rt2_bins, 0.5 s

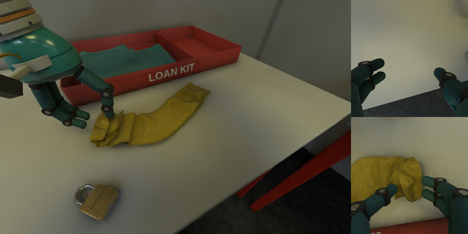R 426 -60 852, -11 -18 -98, 55 81 -21, 38, tips 0 -28 146, 12 27 147, -12 27 147. L 425 219 987, 15 -10 -98, -52 -85 1, 78, tips 0 48 146, 12 -47 147, -12 -47 147. Base. Head -40 45. Camera 170 -52 1046, 54 -46 -71, -64 -77 0

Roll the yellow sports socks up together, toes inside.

0 130 132 114 139 121 128 158 128 125 128 128 131 128 128 131 128 128 128 128 128 128 128 96 128 128 128 128 128 128 128 128 128 128 128 128 128 128
